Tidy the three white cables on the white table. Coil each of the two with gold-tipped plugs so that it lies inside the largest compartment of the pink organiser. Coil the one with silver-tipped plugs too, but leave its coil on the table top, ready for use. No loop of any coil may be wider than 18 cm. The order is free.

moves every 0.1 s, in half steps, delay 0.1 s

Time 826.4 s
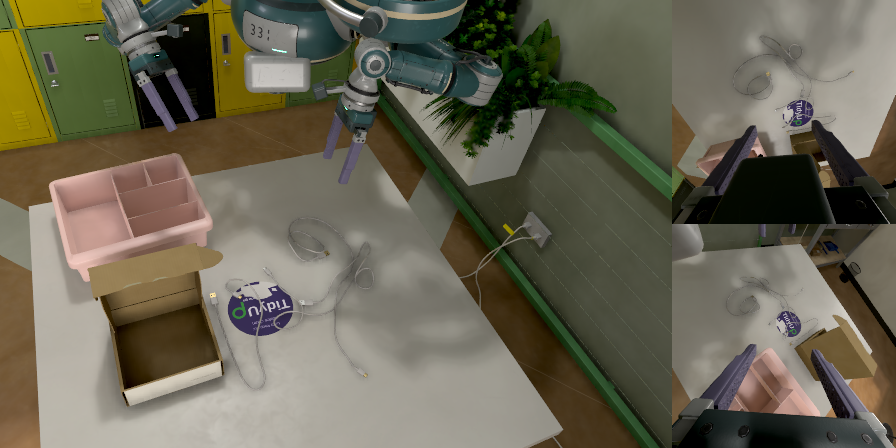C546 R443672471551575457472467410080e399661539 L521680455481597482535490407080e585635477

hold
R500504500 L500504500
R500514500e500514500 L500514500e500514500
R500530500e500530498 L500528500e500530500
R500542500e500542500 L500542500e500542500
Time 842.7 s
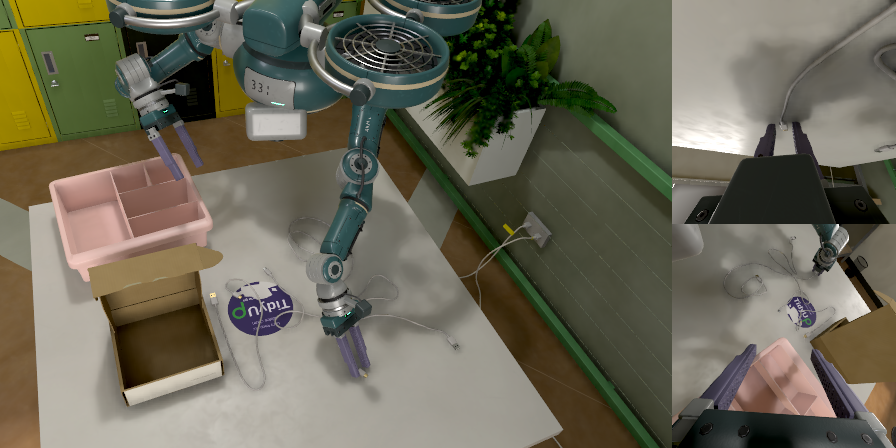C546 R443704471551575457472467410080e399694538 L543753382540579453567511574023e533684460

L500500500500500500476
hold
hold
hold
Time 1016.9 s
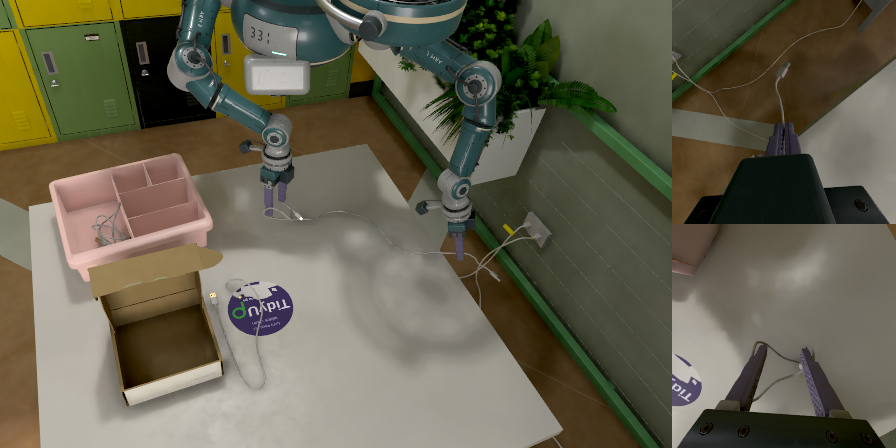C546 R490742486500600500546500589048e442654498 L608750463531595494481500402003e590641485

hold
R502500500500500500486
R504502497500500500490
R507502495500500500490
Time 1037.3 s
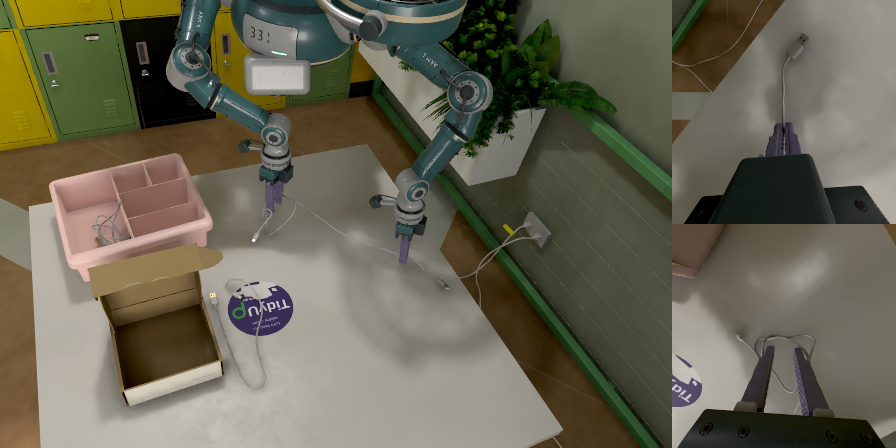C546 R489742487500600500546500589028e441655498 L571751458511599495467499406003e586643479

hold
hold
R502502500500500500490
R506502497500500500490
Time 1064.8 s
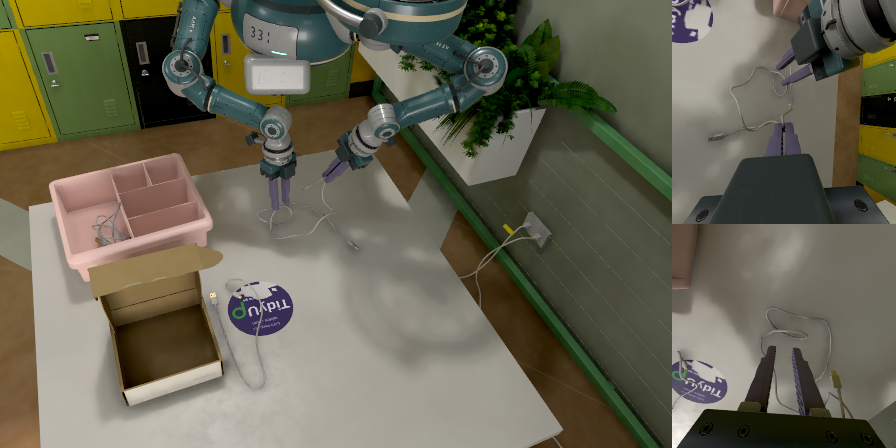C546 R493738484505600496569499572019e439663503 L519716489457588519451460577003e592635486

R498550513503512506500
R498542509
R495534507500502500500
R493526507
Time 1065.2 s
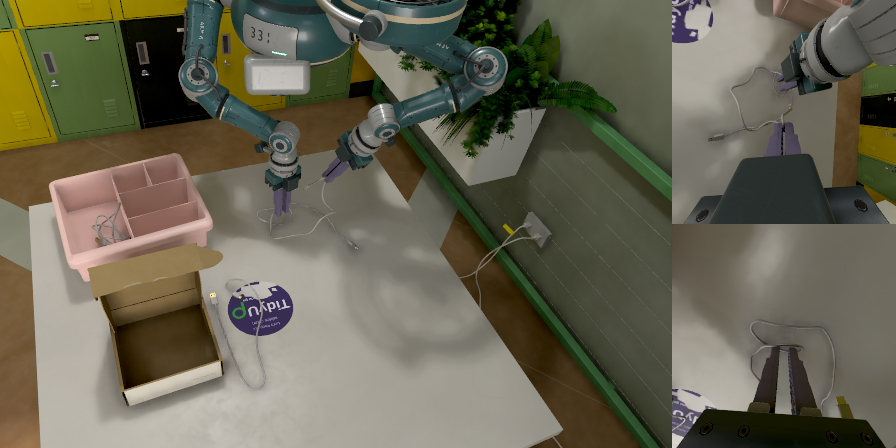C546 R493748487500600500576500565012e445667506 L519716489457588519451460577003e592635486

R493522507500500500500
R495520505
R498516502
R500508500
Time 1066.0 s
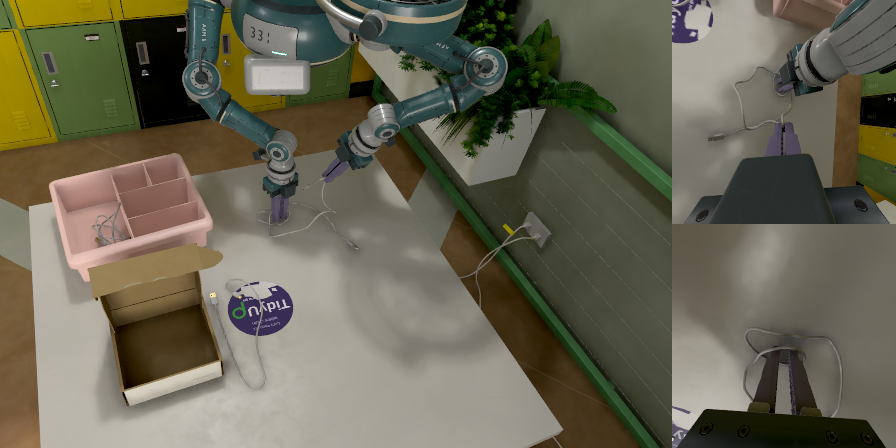C546 R492754489500600500576500565012e446670508 L519716489457588519451460577003e592635486

R511502506 L532508478519462494500
R511502506500500500540 L541512470523450492500
R514500508500500500540 L547512467527444491500
R514500508500500500540 L549512467527444491500
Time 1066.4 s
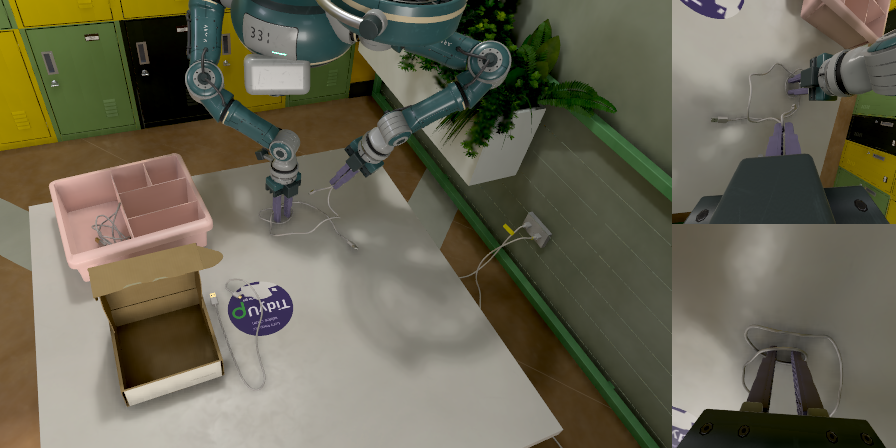C546 R494754490500600500576500565025e448670508 L526718484456588518431454556003e594633490

R513500506500500500540 L549514467524448489500
R511500506500500500537 L549516467522452488500
R509500504 L553522468512466486500
R507500505 L557530469501484484500
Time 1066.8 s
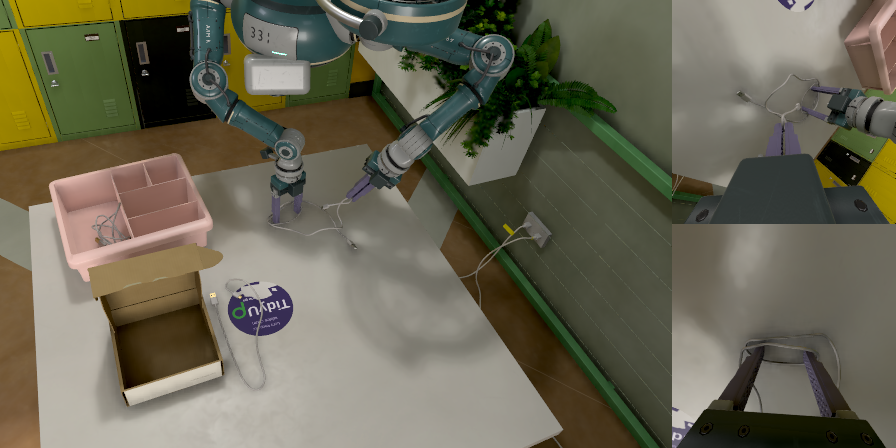C546 R497754491500600500576500565061e450670508 L536721477455588517414453516003e595631493

L559534469497494482500
L561536466495500483500
L561536468494500481500
L558532471495500483500
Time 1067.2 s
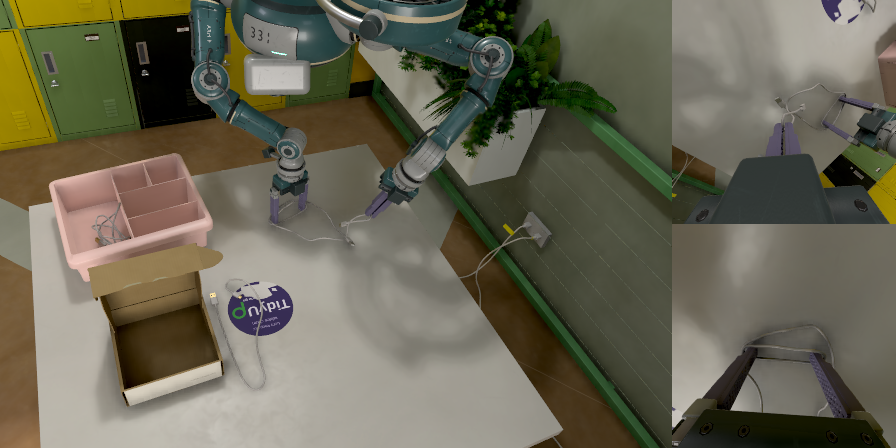C546 R498754492500600500576500565076e450670509 L548728470464592514408463510002e595632491

L548526473493500485500
L538522477494500487500
L533520482496500489500
L531518482496500491500
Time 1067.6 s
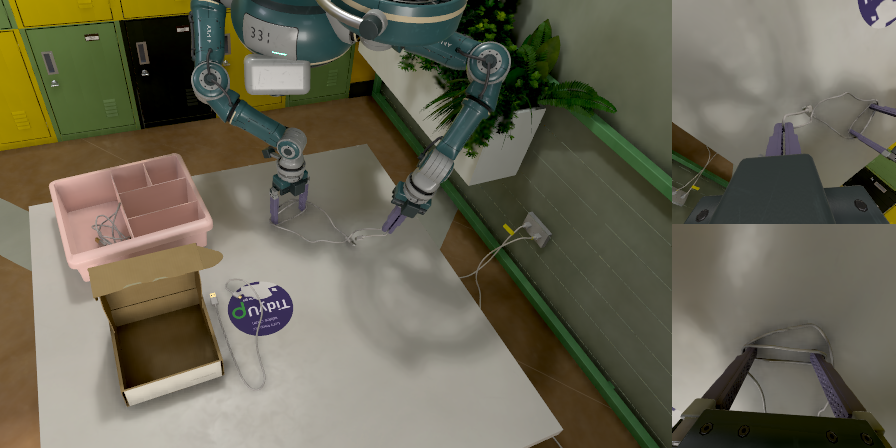C546 R498754491500600500576500565078e450670509 L558733465474596511404473511002e593633489

L526514485497500492500
L519510490
L509504494499500496500
hold
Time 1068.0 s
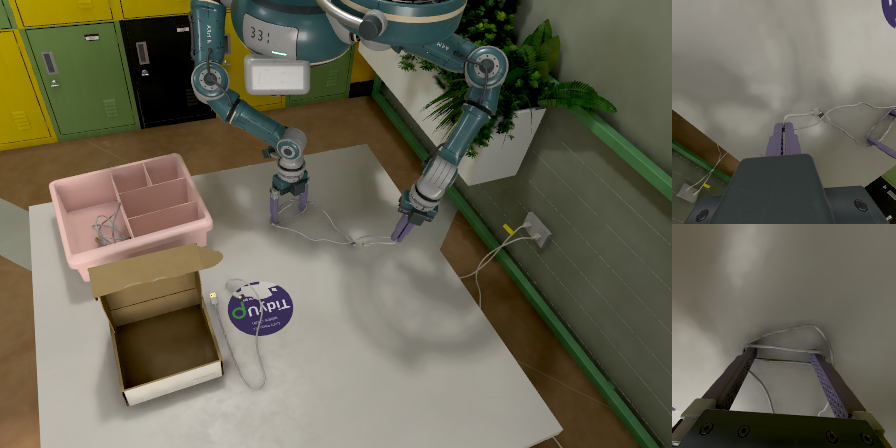C546 R498754492500600500576500565078e450670509 L564737462480598508403479511002e593635487

hold
hold
hold
L508500499
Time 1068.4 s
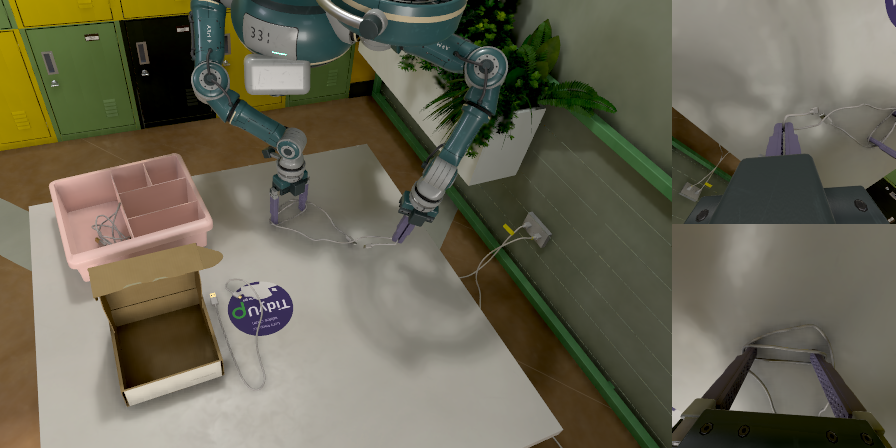C546 R498754492500600500576500565078e450670509 L564737461481598508403480511002e592635487

L515498495499500496500
L519498492497500494500
L519498490497500494500
L519498490
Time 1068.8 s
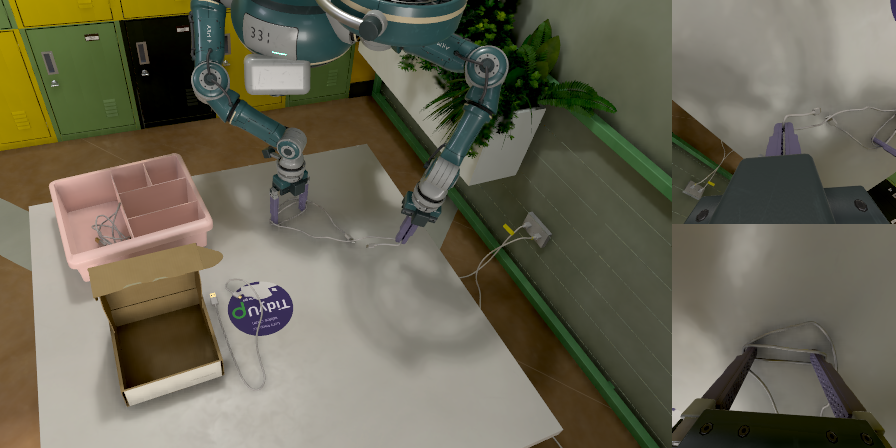C546 R498754491500600500576500565078e450670509 L567737461483598507402482512002e593634487

L519498490
hold
hold
hold
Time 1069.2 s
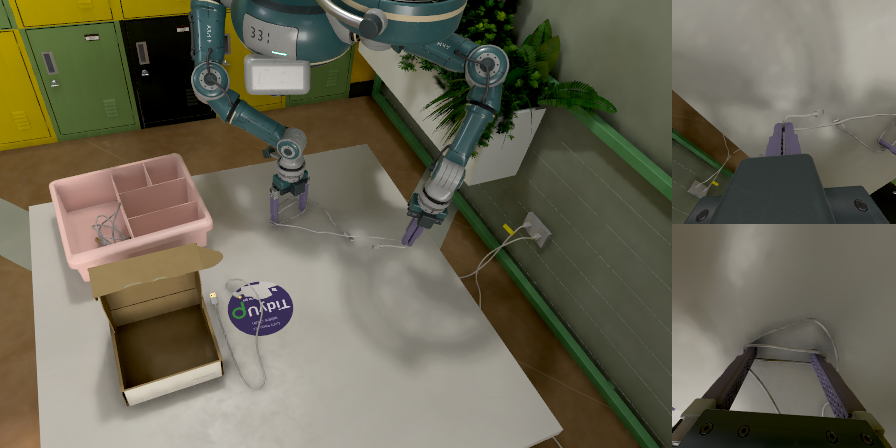C546 R498754491500600500576500565078e450670509 L570736459484598507402483512002e593634488

L508500497500492500500
L513500495502486498500
L515500493502490498500
L515500493
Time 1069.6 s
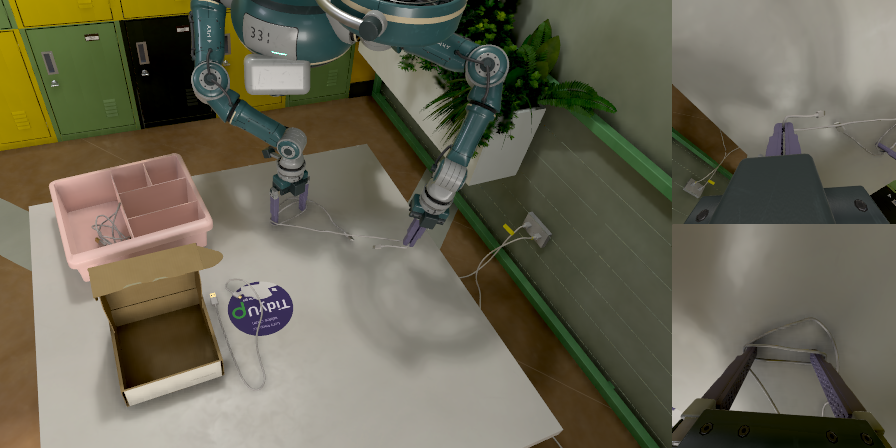C546 R498754491500600500576500566078e450670509 L571736459484598506402483507002e593634488

L513500495
hold
hold
hold
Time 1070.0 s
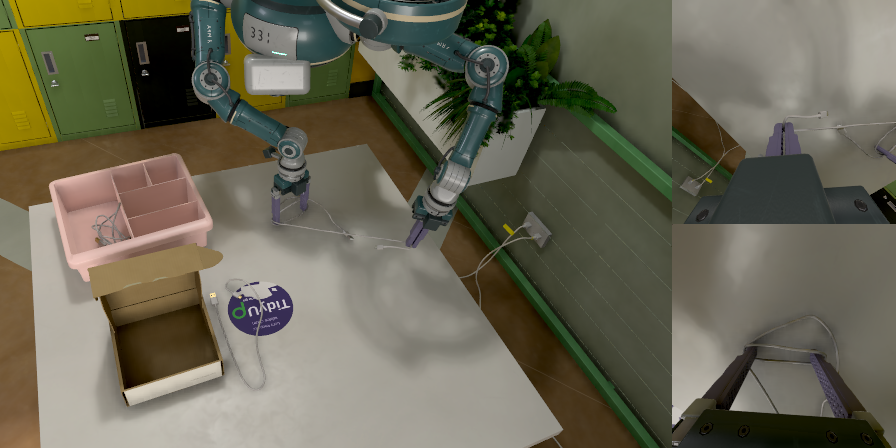C546 R499754491501600499575500566077e451670509 L572736458483598507402483505003e593634487

R492504501500548502500 L491500506
R492504501502592502500 L474500513500500498500
R490504502502610502500 L470500514500500500500
R490502500500612502500 L477500510503500504500
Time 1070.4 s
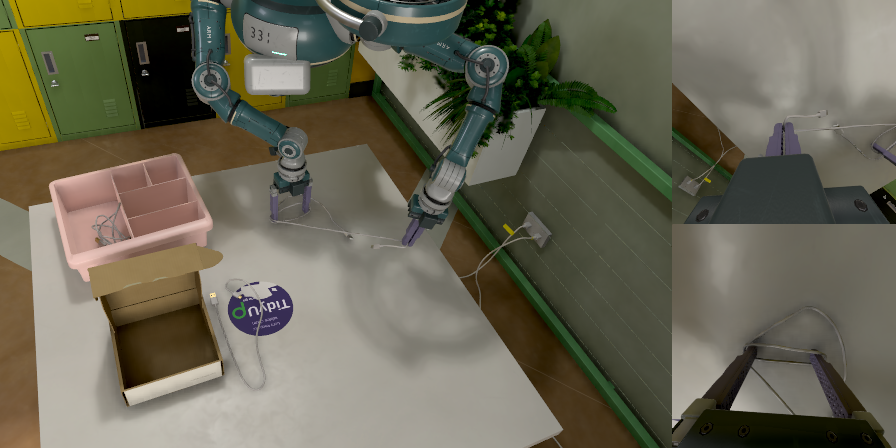C546 R499754491501600499587499549077e451672510 L570736459483598507402483505003e593634487

R492502499500614502500 L483502509503500504500
R492502501502612502500e503522526 L487502506500500502500
R492504501502612502500 L487502506500500502500
R494504501500612502500 L481502510503500506500
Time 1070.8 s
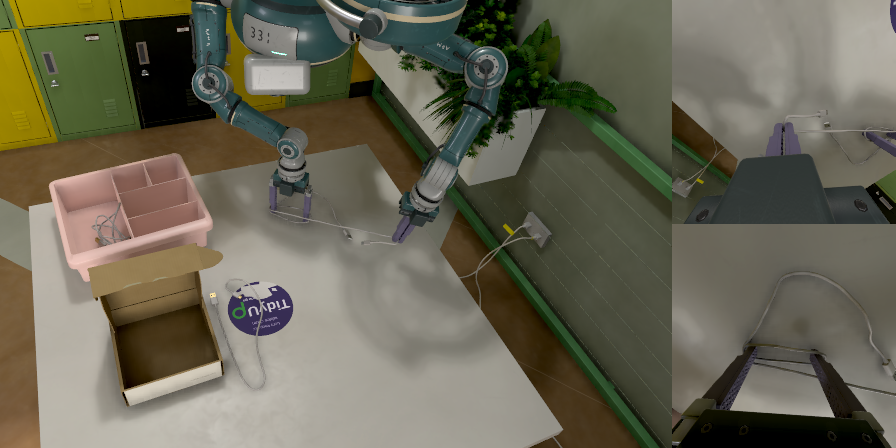C546 R499754491501600500593499462077e451675514 L564737461480598508402480504002e592635487

R494502501500612502500e501512514 L474504513503500508500
R492502501500612502500e497506507 L466504514503502508500
R492502499500612502500e496502503 L459506510506502509500
R494504501500612502500e498502502 L454506504508500509500
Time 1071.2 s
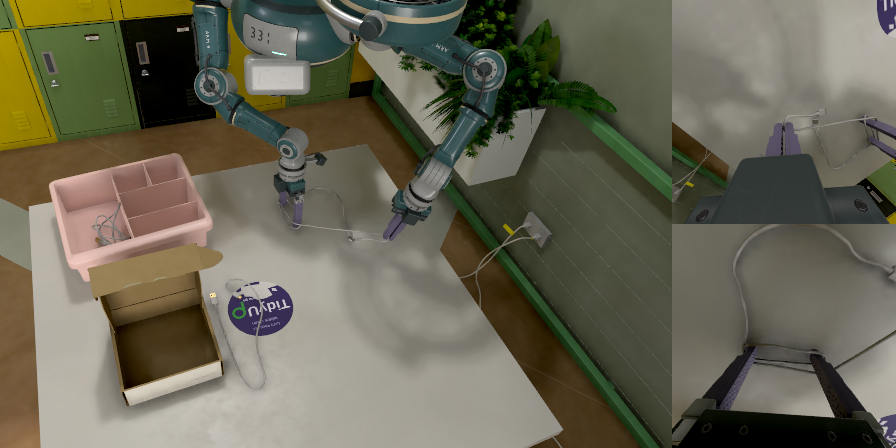C546 R498754491501600500538500408077e452678517 L558738464475596510403474504003e592636486

R494504501500612502500e498502502 L452506503510500508500
R494502501500614500500e497502505 L450504503510502508500
R494502499500612500500e497502505 L452504505510502508500
R494502501500606502500e498500500 L456504506510502508500
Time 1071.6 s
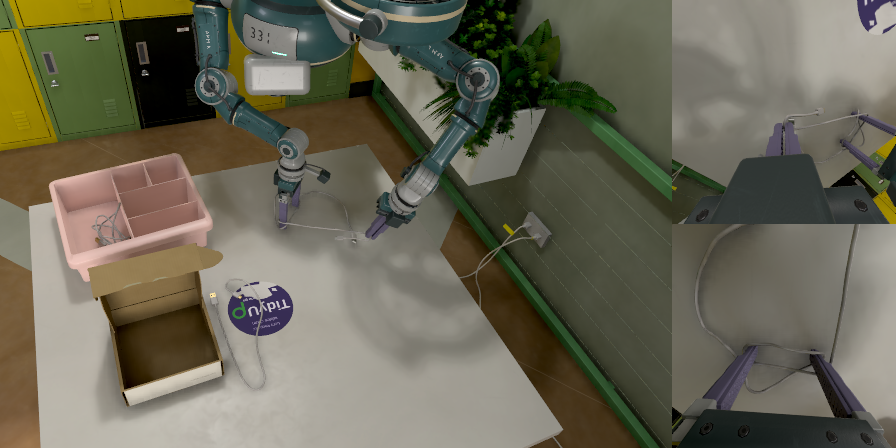C546 R498754491500600500460500408077e452678517 L547739465468593517406467502003e588639481

R494502501500570502500 L474504503
hold
L502500500
hold
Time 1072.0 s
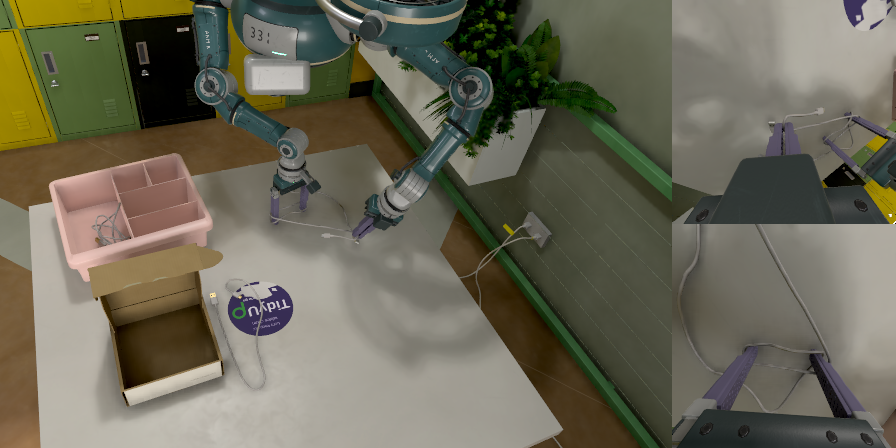C546 R498754492500600500422500438076e452678517 L540740466464591521407463502003e586642478

hold
hold
hold
R496502499500546500500e498500498 L494502513505492503500
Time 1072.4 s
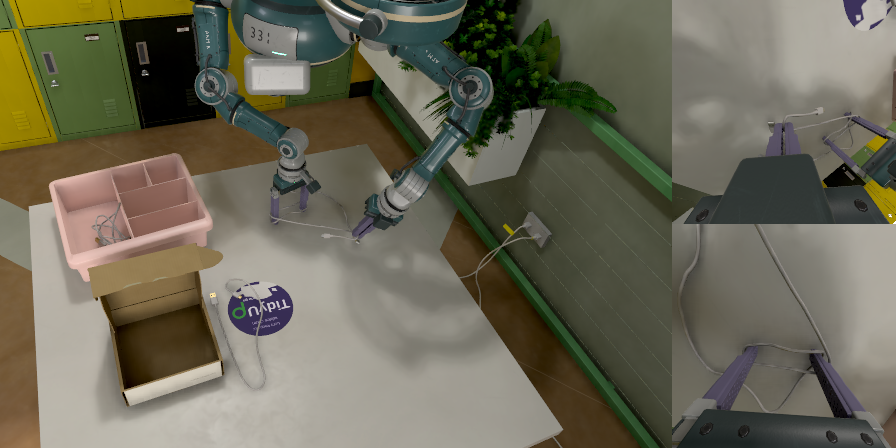C546 R498754492500600500422500438076e452678517 L540740466464591521407463502003e586642479

R496502499500590500500e498500500 L485506529507482505500
R494502501500608500500e498502502 L485508537509476504500
R492502501500610502500e496500501 L489506539509472504500
R492502501500610502500e496500499 L494504536509470502500
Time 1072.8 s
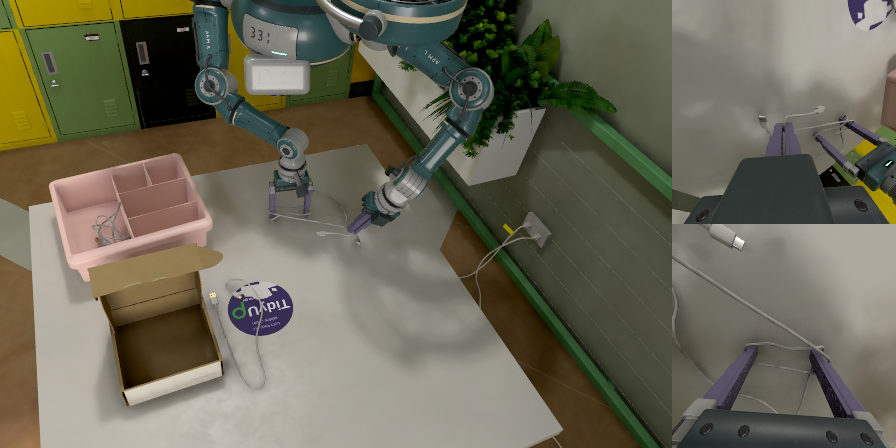C546 R499754491501600500401501483076e452678517 L537741471459589521409460490003e586642479

R494502501500612502500e496500501 L498504535509466502500
R494502501500610500500e496502503 L489506539509464504500
R494502499500610500500e496500501 L475508543512462508500
R492502499500608500500e496500499 L459508544514462512500
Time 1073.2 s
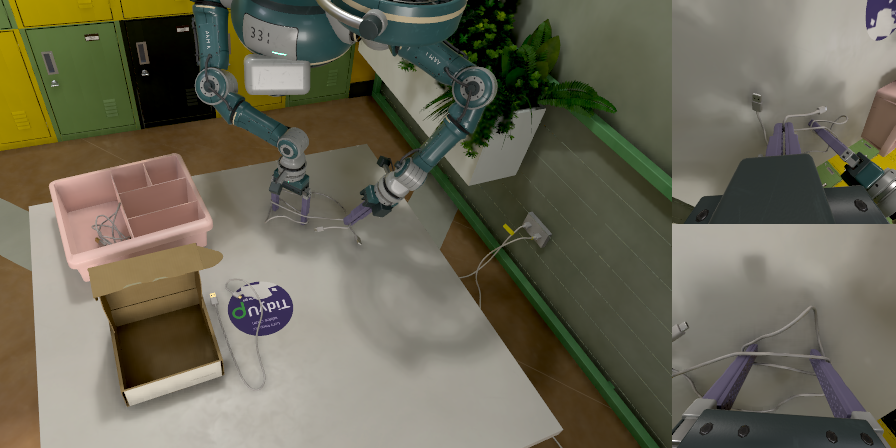C546 R499754492500600500419500558077e452678517 L534742479451586515416458466003e588642482

R493502497500608502500e498502502 L451510542515462514500
R493502497500608502500 L446510540514462512500
R493502497500610500500 L444506539514460510500
R491502498500600500500 L451502530514462508500
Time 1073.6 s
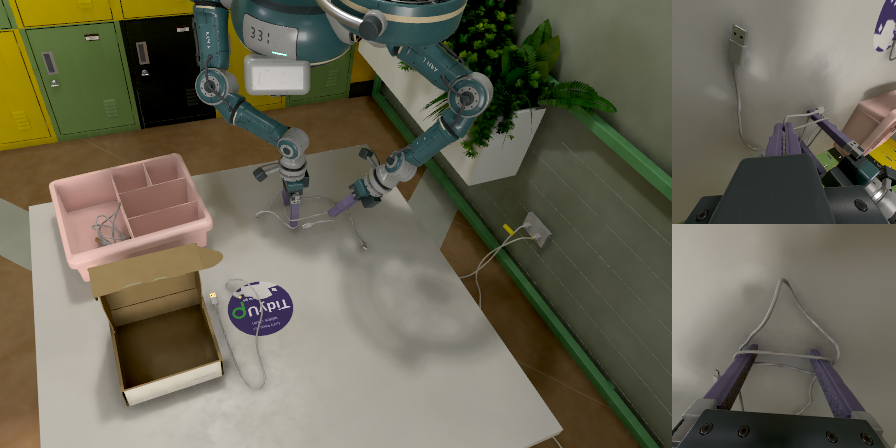C546 R499754492500600500482500598076e452679518 L523744487440579507434455440003e588648485

R491502496498592502500 L458502526513466504500
R493500493498576502500e521516537 L468500522513466502500
R493500493500546500500e518514533 L480500522513462502500
R491502498500520502500 L492500522513462502500
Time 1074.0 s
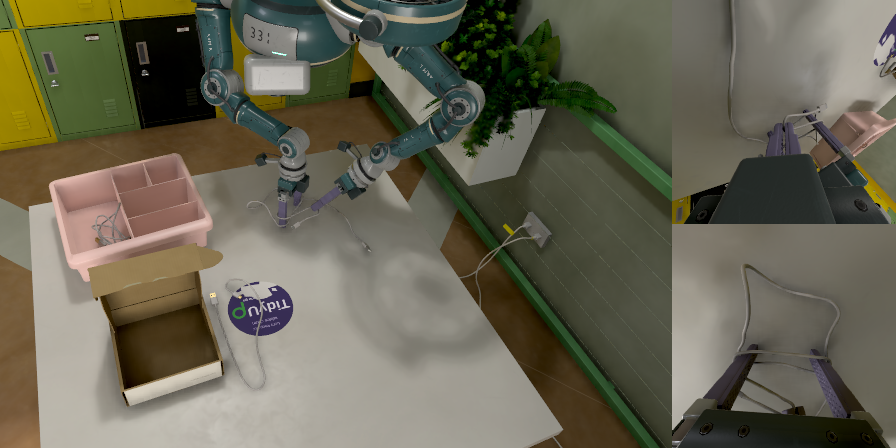C546 R499754492500600500543500590076e455682524 L513744491436577496455458421003e586655487

R491502494 L499500514510476500500
L504500509
hold
hold
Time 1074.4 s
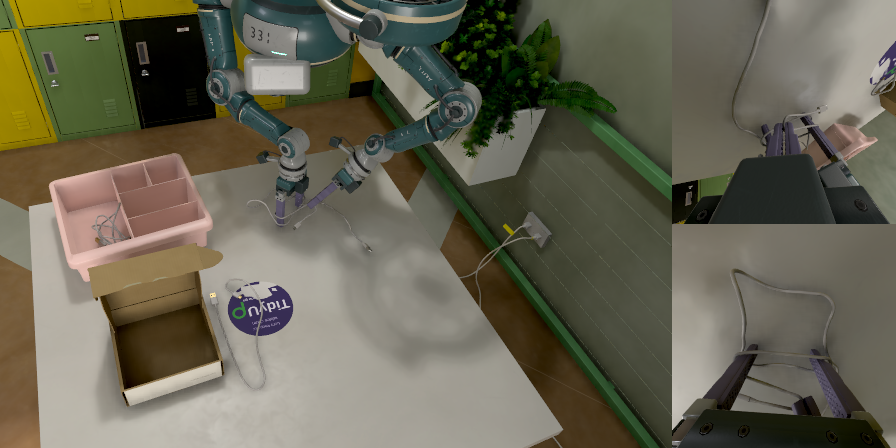C546 R499754492500600500549500587076e456682526 L511744492436576488471462412003e586658490

hold
L498500502
L493500497502502500519
L493500497
